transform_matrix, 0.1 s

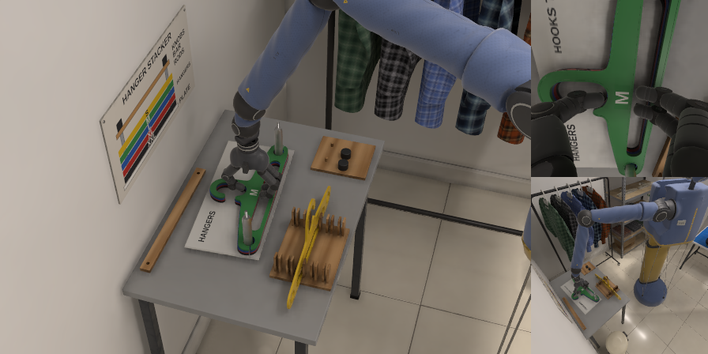R 206 -995 813, -2 1 -100, -57 82 2, 46, tips 0 -35 158, 15 33 160, -15 34 161. Base. Camera 1211 302 2504, -45 -55 -71, -75 66 -3
matrix: -0.821 -0.570 -0.021 0.206 -0.570 0.821 0.011 -0.995 0.011 0.021 -1.000 0.813; gripper: 0.046; thumb: 0.000 -0.035 0.158; index: 0.015 0.033 0.160; middle: -0.015 0.034 0.161
base: 0.000 0.000 0.000

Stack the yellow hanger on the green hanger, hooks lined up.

matrix: -0.821 -0.570 -0.021 0.205 -0.570 0.821 0.011 -0.995 0.011 0.021 -1.000 0.815; gripper: 0.047; thumb: 0.000 -0.036 0.158; index: 0.015 0.034 0.160; middle: -0.015 0.035 0.160
